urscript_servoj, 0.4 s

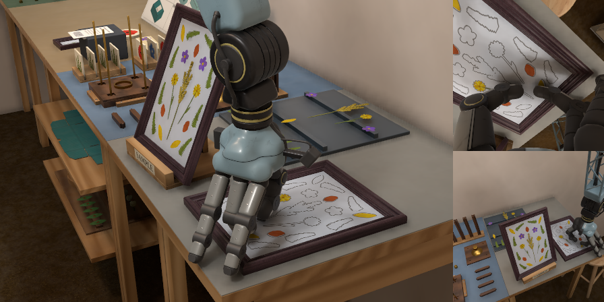R joints 10 48 -16 117 44 20 80, 582 -214 13, 3 3 -100, -79 -61 -4, 17, tips 0 -21 158, 30 124 157, 0 19 161, -30 122 159. Torso joints 618. Camera 252 -1013 560, 30 85 -44, 93 -36 -4
servoj([0.1705, 0.8348, -0.2820, 2.0507, 0.7634, 0.3553, 1.3983])
rq_move(227)
set_thumb([0.000, -0.021, 0.158])
set_index([0.030, 0.124, 0.157])
set_middle([0.000, 0.019, 0.161])
set_ring([-0.030, 0.122, 0.159])
set_torso([0.618])

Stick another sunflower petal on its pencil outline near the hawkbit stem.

servoj([0.0159, 0.8310, -0.3526, 1.9719, 0.6985, 0.4538, 1.4964])
rq_move(228)
set_middle([0.000, 0.018, 0.160])
set_ring([-0.030, 0.126, 0.156])
